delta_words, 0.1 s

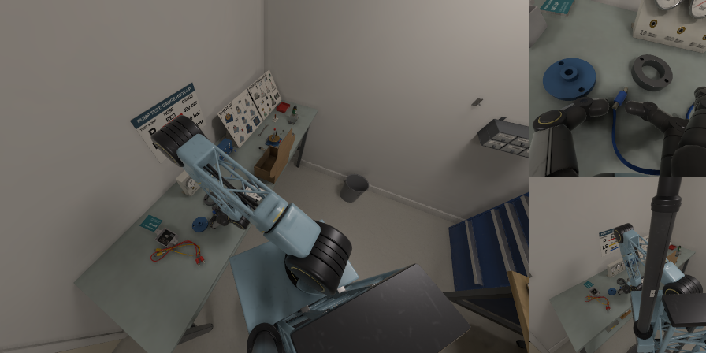R -291 967 451, -67 64 38, 40 -12 91, 24, tips 0 -26 157, 30 123 158, 0 21 159, -30 123 158. Base. Camera 987, 0 80 60, 100 0 0

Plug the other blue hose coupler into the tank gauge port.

R right 1 down 9 tipaway 0 open 1t500500501i500502498m500502501r500502498 B500500500
